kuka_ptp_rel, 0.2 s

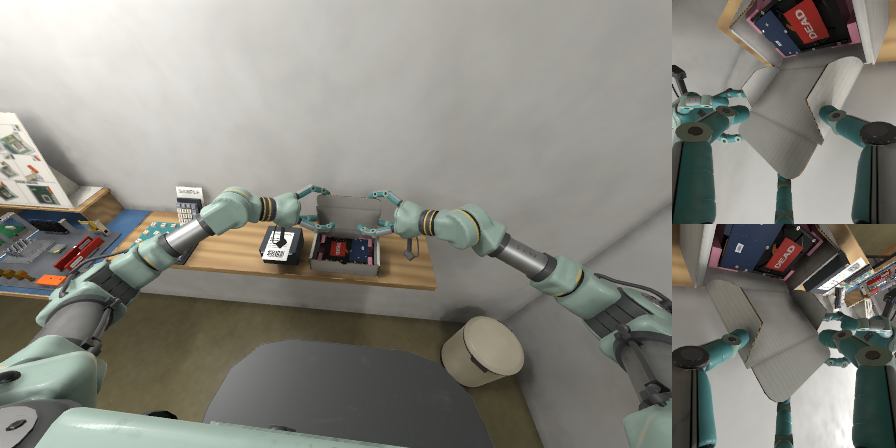R joints 55 44 -64 111 -130 40 142, 568 -51 204, 51 74 -44, -26 62 74, 88, tips 0 -53 147, 45 26 147, -45 26 147. L joints 47 45 -51 108 88 -46 -36, 570 92 204, 48 -76 -44, 29 61 -74, 89, tips 0 53 147, 45 -26 147, -46 -26 147. Torso joints 457. Base. Head 6 46. Camera 107 8 644, 69 7 -72, 10 -100 0

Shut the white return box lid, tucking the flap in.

R: PTP_REL {A1 1.76, A2 1.45, A3 -3.34, A4 -1.95, A5 13.62, A6 -4.31, A7 -15.93}
R: GRIP(86.9)
L: PTP_REL {A1 -0.71, A2 0.19, A3 0.83, A4 -2.31, A5 9.85, A6 -1.65, A7 -14.90}
L: GRIP(87.1)
